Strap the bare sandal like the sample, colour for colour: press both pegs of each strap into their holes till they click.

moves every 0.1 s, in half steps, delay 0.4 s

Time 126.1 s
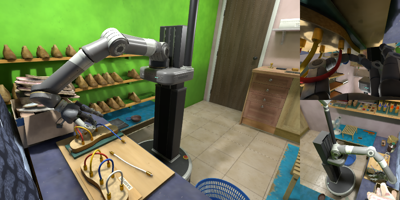C521 R434604425572567517477500597000t500486658i530594676m500506661r470595676e459501444

hold
hold
R500498500t500512492i500503499m500481486r500503499
Rt500498497i500513493m500500494r500514493
R500498500t500483501i500521488m500522499r500524485
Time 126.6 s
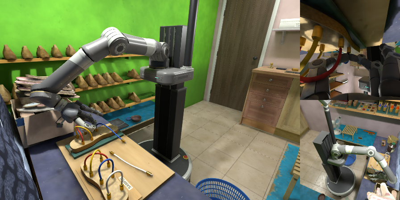C521 R434603425572567517477500597000t500486659i530594676m500505662r470595676e460501444

R500496500t500477501i500526483m500525500r500521486
R497490500t500479502m500528503r500516489
R494482500i500510492m500516501r500510492
R493464498
R492446497t500498500
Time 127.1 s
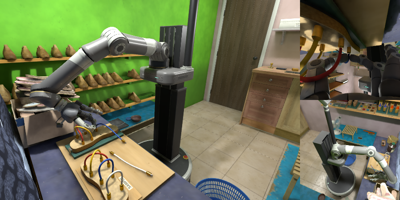C521 R434603425572567517477500597012t500479658i530610668m500514659r470612667e460500444

R493426498
R499412498499500498500
R507404499494494500500
R517406498487488501500
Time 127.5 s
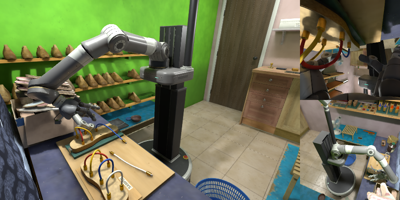C521 R433596425572567517477500597049t500463659i530624658m500535661r470624657e460497444

R526424496472476501500
R528444499460464503500
R526464499453456504500
R526478496450452507500
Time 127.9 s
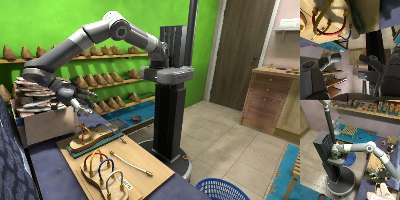C521 R433577424571568517474503597050t500462659i530624657m500536661r470625657e462484447

R523488496451450508500
R523492496451448508500e530448525
R521496497453448510500e528452526
R523498499455446510500e526452530
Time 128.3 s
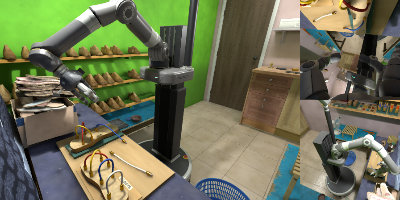C521 R439566424565575513448531580050t500462659i530624657m500536661r470625657e469466452

R523498499457446511500
R521500497458446513500
R521502497459444514500
R521504497461442516500
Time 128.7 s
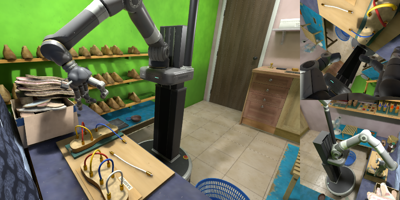C521 R444565423555583507421549537050t500462659i530624657m500536661r470625657e476453458

R523508499464440516500
R524512497465440518500
R523520499468440518500
R523528499470440518500
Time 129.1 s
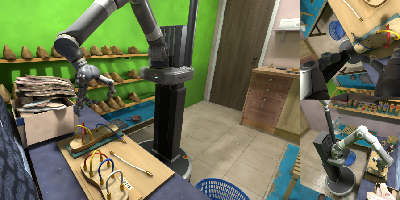C521 R448566422545590501412544484050t500462659i530624657m500536661r470625657e481444465

R524542497472442519500
R524556497475448520500
R523576499482460516500
R518592500489474509500
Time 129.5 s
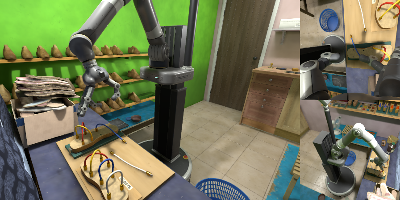C521 R453569421533594495427522436050t500462659i530624657m500536661r470625657e484437472

R511598498495488504500
R506592500497496503500e463550458
R503570500
R500546500
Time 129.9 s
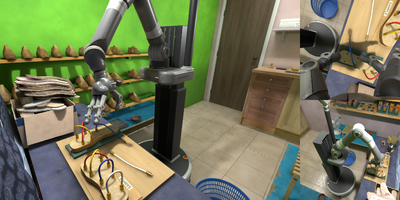C521 R458584421524596490454502411050t500462659i530624657m500536661r470625657e483437473

R500522500
hold
hold
hold
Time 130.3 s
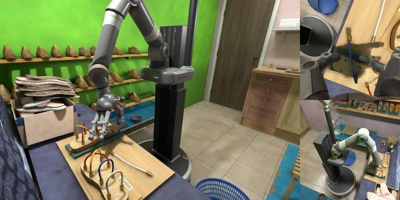C521 R460602420523597489457500410050t500462659i530624657m500536661r470625657e475447464

hold
R506504498500500497500t500505498m500494499
R517508493499502496500
R529516485498502494500
R538522483495502491500m500494500
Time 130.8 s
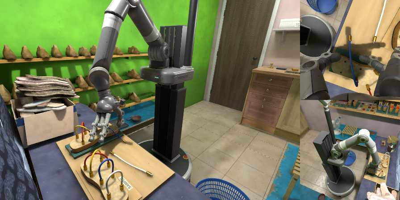C521 R460603420523597489457500410050t500462659i530624657m500536661r470625657e473449463

R534530484496502493500t500507500m500495500
R523534490498500494500m500495500
R512534495497500497500m500495499
R500530500t500503500m500495500
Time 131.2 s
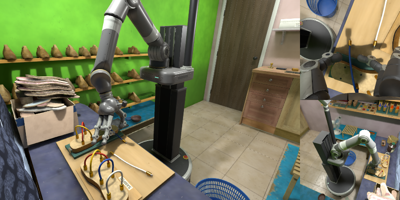C521 R465606418527596487456500410040t500467658i530624657m500530660r470625657e472451463

R496518501t500502500m500495500
R497508500t500503500m500495500
R498504501t500503500m500495500
Rt500504500m500495500
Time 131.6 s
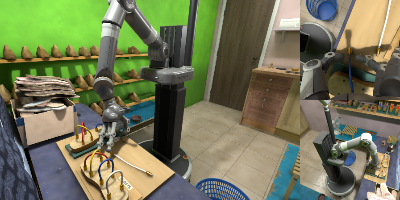C521 R469613416530594485455500410028t500473658i530624657m500524660r470625657e468457460

Rt500504500m500495500
Rt500504500m500495500
Rt500504500m500495500
Rt500505499m500495500
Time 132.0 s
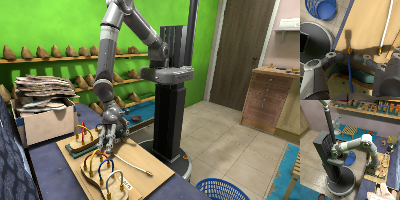C521 R468615416530594485455500411020t500475658i530624657m500518660r470625657e466459460

Rt500505499m500495500
Rt500505499m500495500
Rt500504500m500495500
Rt500504500m500495500
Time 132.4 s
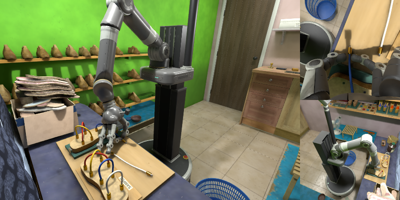C521 R468615416530594485455500411010t500479659i530624657m500513660r470625657e465459460

Rt500505499m500494499
R500498500t500506499
R500486500t500506496i500499501m500491494r500497502
R500474500t500505497i500497503m500492495r500494505
